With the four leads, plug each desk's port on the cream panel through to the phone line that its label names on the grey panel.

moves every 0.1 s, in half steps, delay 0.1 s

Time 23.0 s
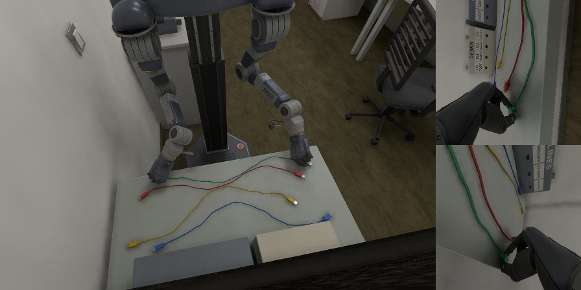C557 R425698340434575506491501400005t515529624i516554625m506545563r490542556l478542551e433660436 L585698355561576477535500594002t515465624i517440625m506455563r490457556l478458551e529657458

R502478498500498500500t502513496i502487495 L500484500
R508468491500494500500 L500474498
R517462483500488498500 L497466491500504500500
R527458474498480498500t502514496 L495462483500508500500
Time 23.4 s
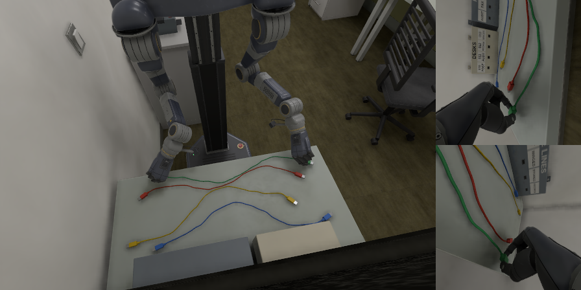C557 R426692338434575504494501400005t515529624i516554625m506545563r490543556l478542551e432660435 L585694355561576477536500593002t515465624i517440625m506455563r490457556l478458551e529657457

R537462464498474500500i503486494 L493460470500512500500
R544466455500468500500 L491464458500518500500
R547468451500464500500t502515496 L488464449498520500500t503486495
R547468451498464500500 L487466447498522502500
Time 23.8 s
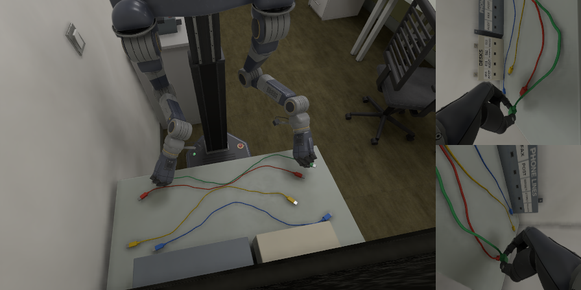C557 R435684329435576490516500401005t515529624i518554625m506545563r490543556l478542551e433662430 L583686346558576470546500589002t515465624i517440625m506455563r490457556l478458551e532660451

R547468451498464498500t502516495i501485494 L487466447500524502500
R547468451498462498500 L487464445500524500500
R546472453498462498500t503517495i501484493 L485468447498522500500
R550476456498464498500t503516495 L482474448498522502500
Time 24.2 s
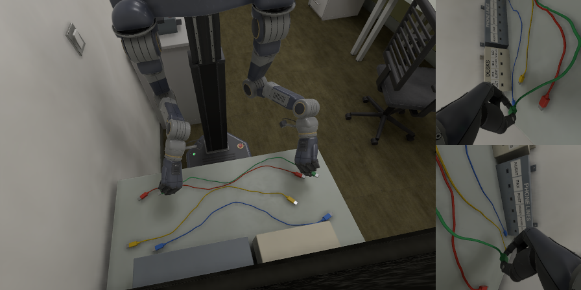C557 R446678317441576472543499410005t515530624i517554626m506545563r490543556l478542551e434664422 L580678334552576460561501579002t516465624i517440625m506455563r490457556l478458551e537664437

R553484462498464500500 L480482452500524502500
R558492469498464500500 L475490455500524500500
R561498474498464498500 L470498461498524500500
R564504478498464498500 L467504464498524502500
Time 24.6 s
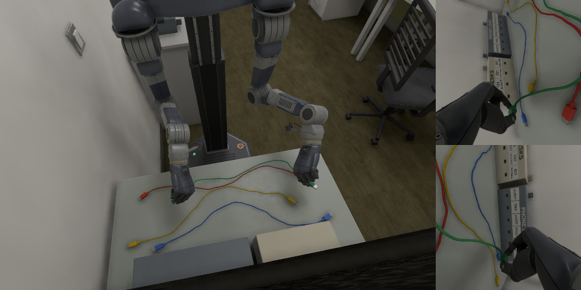C557 R459675308452576456566499425005t515530624i516554625m506545563r490543556l478542551e435665414 L575675322543576451574501567002t516465624i517440625m506455563r490457556l478458551e540665425

R564506480498462498500 L467508464500524502500
R564508480498462498500 L468508462500524502500
R564508478498464498500 L466508462498524502500
R566508479500464498500 L467508464498524500500
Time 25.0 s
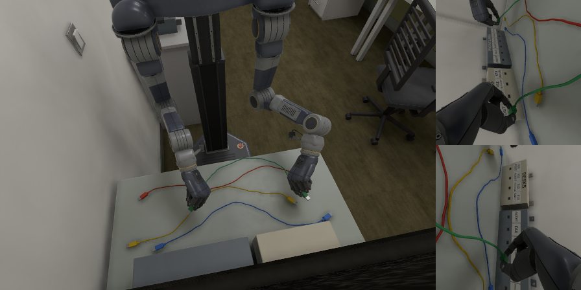C557 R474677303467576444584497446005t515530624i516554625m506545563r490543556l478542551e436665409 L568677313532576443585503553002t516465624i517440625m506455563r490457556l478458551e542664417

R566506479500464500500 L467508464498524500500
R564506478498464500500 L467508464500524502500
R564508480498464498500 L469510464500524502500
R562508478498464498500 L475510467498522500500
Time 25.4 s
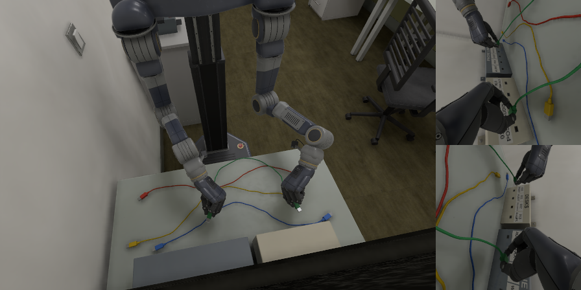C557 R487678298481576438595497468005t515530624i516554625m506545563r490543556l478542551e438664400 L561679306522576438592504538002t516465624i517440625m506455563r490457556l478458551e544663410

R559508477498464498500 L480514472498518500500
R552510478498466498500 L488516478500514500500
R542516479500470498500 L495516481500510500500
R528520478500474498500 L501516484500508500500
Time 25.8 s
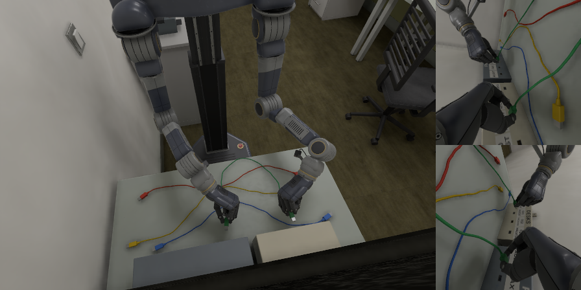C557 R501680292499575434600496494005t515530624i516554625m506545563r490543556l478542551e440662389 L556683299513575435597504525002t516465624i517440625m506455563r490457556l478458551e546661403

R515522480498478498500 L502518488500506500500
R505520483498482500500 L502514490498506502500
R500518488500486500500 L501512492
R499512492500492500500 L501508496500502500500
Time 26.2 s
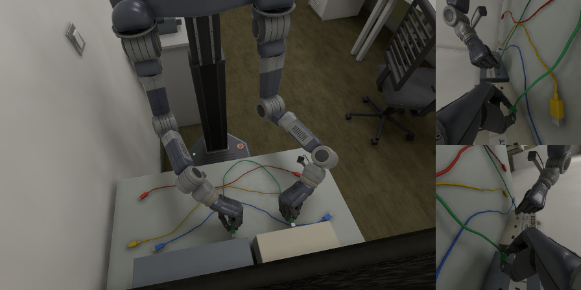C557 R506686287511575435599495512005t515530624i516554625m506545563r490543556l478542551e440660382 L557687295509575434598505519002t516465624i517440625m506455563r490457556l478458551e548659399

R499506496500496500500 L500502498
hold
hold
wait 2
R504498501 L498498500498500502500
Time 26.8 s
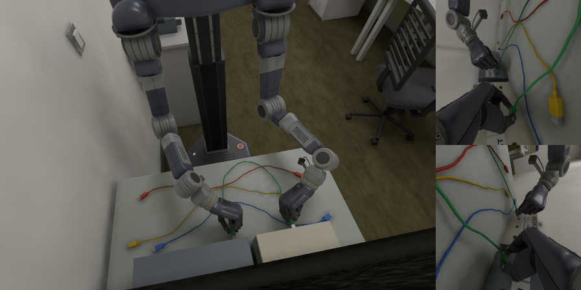C557 R506687286513575435599495515005t515530624i516554625m506545563r490543556l478542551e440659380 L557688294509575434598504518002t516465624i517440625m506455563r490457556l478458551e548659398

R506498499 L498494498
R507498497 L501494496498500502500
R505498495 L501496494498502502500
R501496494500500498500 L501498494
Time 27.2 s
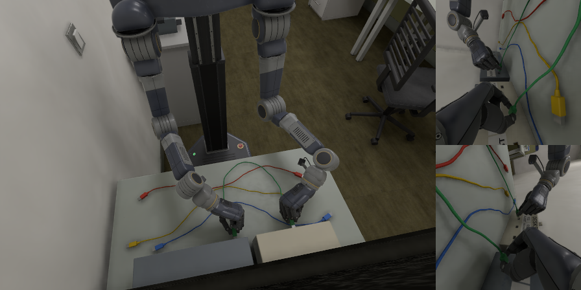C557 R507687285513575436599495515005t515530624i516554625m506545563r490543556l478542551e440658379 L557687294508574433598506518002t516465624i517440625m506455563r490457556l478458551e548659398

R499496494 L501498494
R499498494 L501498494
R501498494 L499498494
R501498496
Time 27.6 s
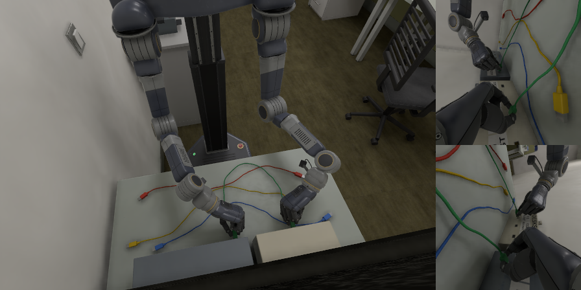C557 R508687284514575436599495515005t515530624i516554625m506545563r490543556l478542551e441658377 L557687292507574433598506517002t517465624i517440625m506455563r490457556l478458551e549658396

Rt501517495i503485494 L500498498
hold
hold
R499500496 L501498494
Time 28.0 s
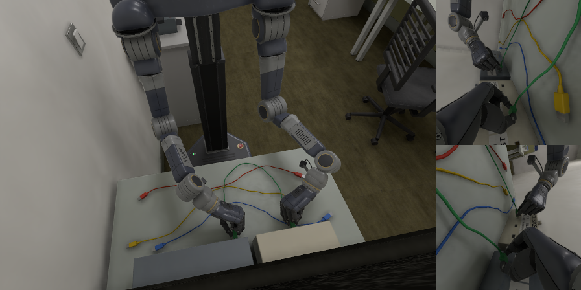C557 R508687283514575436599495515005t516530624i518554625m506545563r490543556l478542551e441657377 L557687292507574433598506517002t517465624i517440625m506455563r490457556l478458551e549658395

R499498492 L504498490
R500498488 L506498489
R498498486 L506500487
hold
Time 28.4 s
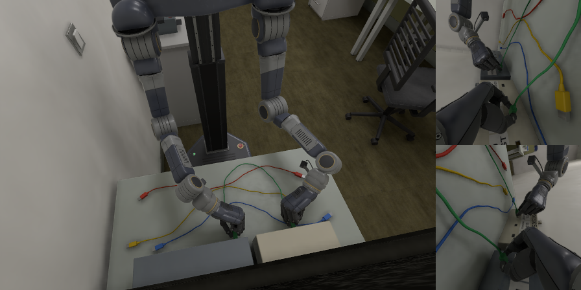C557 R508687282514575436599495515005t516530624i518554626m506545563r490543556l478542551e441657376 L557687291507574433598506517002t518464624i517440625m506455563r490457556l478458551e549657394

hold
hold
hold
R498500488t501520493i502481491 L506498489t501483494i502519493
R497500481t503530488i504472485l500500501 L509498483t502473488i504528486l500500501
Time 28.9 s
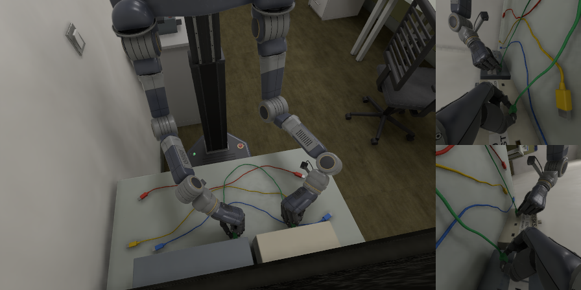C557 R508687282514576436599495515004t516530624i518554626m506545563r490543556l478542551e441657375 L557687290507574433598506517002t518464624i517440625m506455563r490457556l478458551e550657394

R498498477t503532486i505470483 L510498477t502472487i505530485
R496498473498500500500 L513498474t502471486i505531484
R495500469i506471484 L515498470t501471486l501500500
R496500465 L516498466
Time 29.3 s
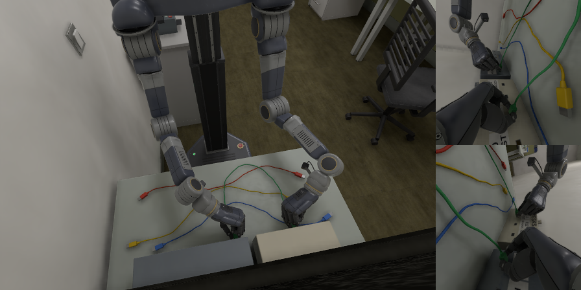C557 R508687281515576437598494517003t518531623i517554625m506545563r490543556l478542551e442656373 L558687290506575434599506516000t519463623i516440625m507455563r490457556l478458551e551655392

Rt501530487i506468482l501500499
hold
hold
hold
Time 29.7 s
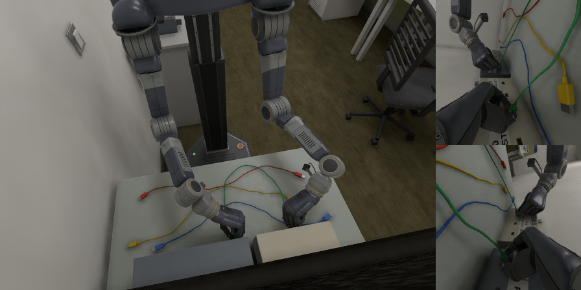C557 R508687280515576437598495517003t517531623i517555625m506545563r490543556l478542551e442655372 L558687288506575434599506516000t519462623i516440625m507455563r490457556l478458551e551655390

R497500481t501529488i506470483 L507498485t500473488i505530486
R497500491t501526489i505472485 L503498492t499476489i504527487
R500500498t501525491i505473487 L498500498t499477490i504526489
R501500504t501524491i504475487 L495500503t499478491i503525490
